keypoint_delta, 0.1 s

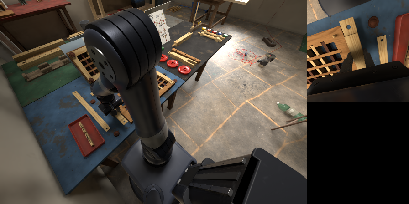R -221 578 314, 0 100 0, -67 0 -74, 31. Base. Head -46 56. Camera 664, 0 83 57, 100 0 0

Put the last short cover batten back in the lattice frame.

R520496535492500490510500509 B500500500
